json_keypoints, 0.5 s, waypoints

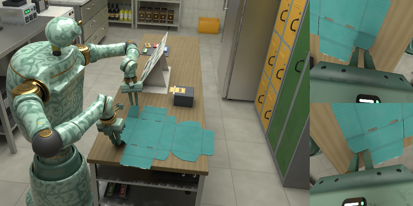R 430 -161 57, 18 14 -97, 98 -8 17, 16. L 421 163 57, 18 -14 -97, -98 -13 -16, 16. Base. Camera 776 -1086 858, -16 84 -52, 98 21 4
{"right": {"points": [409.0, -177.8, 173.6, 412.3, -159.7, 53.7, 447.8, -162.7, 59.7]}, "left": {"points": [399.5, 179.7, 173.8, 403.6, 161.2, 53.9, 438.7, 165.6, 59.8]}, "base": [0.0, 0.0, 0.000]}

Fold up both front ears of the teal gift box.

{"right": {"points": [408.4, -127.7, 169.1, 411.3, -107.1, 49.6, 447.0, -107.8, 55.8]}, "left": {"points": [400.9, 129.8, 169.0, 405.1, 109.1, 49.5, 440.4, 111.3, 55.7]}, "base": [-0.2, 0.0, 0.000]}
